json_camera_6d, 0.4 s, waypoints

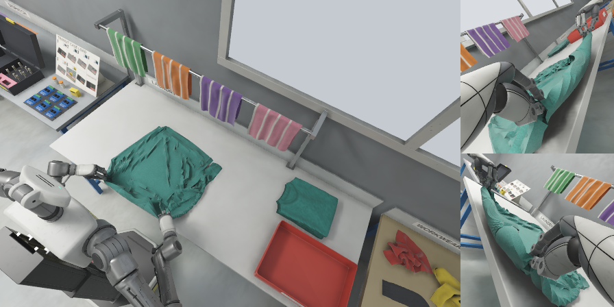R -361 356 1355, -25 5 97, -22 -98 -1, 0, tips 19 51 131, 27 60 135, 7 61 136, -12 54 132. L -735 142 1443, 40 42 81, -90 33 28, 0, tips 19 -52 131, 28 -61 135, 6 -57 134, -12 -55 132. Base. Camera 1461, 11 -53 -84
{"right": {"position": [-0.361, 0.356, 1.355], "rotation": [-0.942, 0.213, -0.258, -0.219, -0.976, -0.008], "gripper": 0.000, "thumb": [0.019, 0.051, 0.131], "index": [0.027, 0.060, 0.135], "middle": [0.007, 0.061, 0.136], "ring": [-0.012, 0.054, 0.132]}, "left": {"position": [-0.735, 0.142, 1.443], "rotation": [0.148, 0.847, -0.510, -0.903, 0.326, 0.279], "gripper": 0.000, "thumb": [0.019, -0.052, 0.131], "index": [0.028, -0.061, 0.135], "middle": [0.006, -0.057, 0.134], "ring": [-0.012, -0.055, 0.132]}, "base": [0.000, 0.000, 0.000]}

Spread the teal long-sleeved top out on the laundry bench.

{"right": {"position": [-0.370, 0.372, 1.354], "rotation": [-0.942, 0.213, -0.258, -0.219, -0.976, -0.008], "gripper": 0.000, "thumb": [0.023, 0.083, 0.112], "index": [0.021, 0.037, 0.124], "middle": [0.006, 0.047, 0.129], "ring": [-0.012, 0.055, 0.132]}, "left": {"position": [-0.745, 0.158, 1.441], "rotation": [0.148, 0.847, -0.510, -0.903, 0.326, 0.279], "gripper": 0.000, "thumb": [0.023, -0.082, 0.112], "index": [0.021, -0.039, 0.124], "middle": [0.006, -0.047, 0.129], "ring": [-0.012, -0.055, 0.132]}, "base": [0.000, 0.000, 0.000]}
